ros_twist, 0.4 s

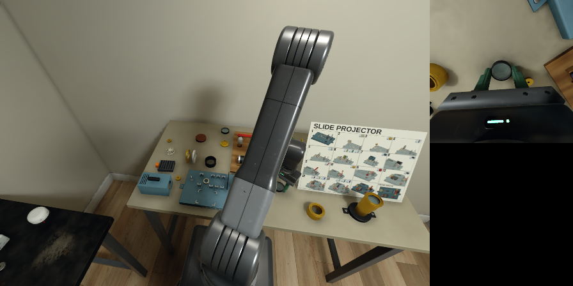R 423 -184 23, -1 0 -100, 57 82 -1, 46. Base. Camera -87 13 751, 70 12 -70, 17 -99 0

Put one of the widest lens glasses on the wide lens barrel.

twist: {linear: {x: -0.007, y: -0.029, z: 0.179}, angular: {x: 0.00, y: 0.00, z: 0.00}}
gripper: {position: 0.037}
cmd_vel: {linear: {x: 0.000, y: 0.000}, angular: {z: 0.000}}
